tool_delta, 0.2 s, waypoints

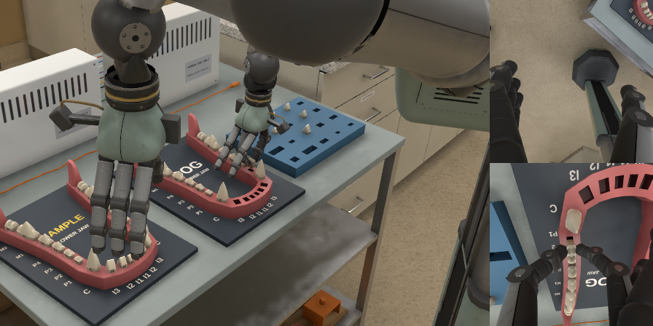R 56 803 1279, -4 100 -3, -66 -5 -75, 9, tips 0 -14 145, 23 95 135, 0 12 147, -23 94 136. L -108 480 641, 0 100 0, 18 0 98, 126, tips 0 76 145, 23 -74 147, 0 -74 147, -23 -74 147. Base. Camera 882, 3 54 84, 100 -5 0

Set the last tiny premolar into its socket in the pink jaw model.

R501498507495497500491t500502499i500500500m500498498r500504496 L499501500500500500500 B500500500
